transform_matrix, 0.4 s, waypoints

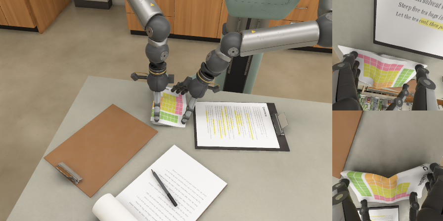R 478 -343 26, -1 -1 -100, -99 -13 1, 126, tips 0 -94 132, 23 93 134, 0 93 134, -23 93 134. L 474 -254 21, 7 -47 -88, 96 28 -7, 126, tips 0 76 145, 23 -75 146, 0 -74 147, -23 -74 147. Camera 1222 -184 781, -68 -12 -73, -17 99 0
right matrix: 0.131 -0.991 -0.013 0.478 -0.991 -0.131 -0.007 -0.343 0.006 0.014 -1.000 0.026; gripper: 0.126; thumb: 0.000 -0.094 0.132; index: 0.023 0.093 0.134; middle: 0.000 0.093 0.134; ring: -0.023 0.093 0.134
left matrix: -0.278 0.958 0.072 0.474 0.840 0.279 -0.465 -0.254 -0.466 -0.069 -0.882 0.021; gripper: 0.126; thumb: 0.000 0.076 0.145; index: 0.023 -0.075 0.146; middle: 0.000 -0.074 0.147; ring: -0.023 -0.074 0.147

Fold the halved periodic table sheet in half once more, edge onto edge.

right matrix: 0.115 -0.993 -0.010 0.478 -0.993 -0.115 -0.008 -0.352 0.007 0.011 -1.000 0.008; thumb: 0.000 -0.095 0.132
left matrix: -0.282 0.957 0.061 0.474 0.841 0.278 -0.465 -0.253 -0.462 -0.080 -0.883 0.016; thumb: 0.000 0.072 0.147; index: 0.023 -0.074 0.147
